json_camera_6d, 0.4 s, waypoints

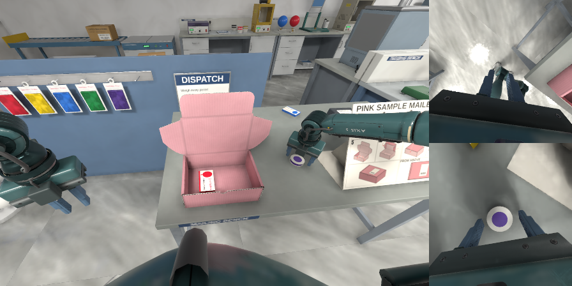R 351 61 664, 17 60 78, 77 42 -49, 76. L -331 145 382, 0 75 66, 86 -34 39, 28. Base. Head -6 42. Camera 1316, 0 -74 -67
{"right": {"position": [0.351, 0.061, 0.664], "rotation": [0.620, -0.683, 0.386, 0.766, 0.422, -0.485], "gripper": 0.076}, "left": {"position": [-0.331, 0.145, 0.382], "rotation": [-0.517, -0.567, 0.641, 0.856, -0.342, 0.388], "gripper": 0.028}, "base": [0.000, 0.000, 0.000], "head": [-0.106, 0.734]}

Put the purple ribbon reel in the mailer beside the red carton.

{"right": {"position": [0.352, 0.066, 0.670], "rotation": [0.616, -0.687, 0.385, 0.769, 0.419, -0.483], "gripper": 0.046}, "left": {"position": [-0.331, 0.145, 0.382], "rotation": [-0.512, -0.572, 0.641, 0.859, -0.338, 0.384], "gripper": 0.028}, "base": [0.000, 0.000, 0.000], "head": [-0.106, 0.734]}
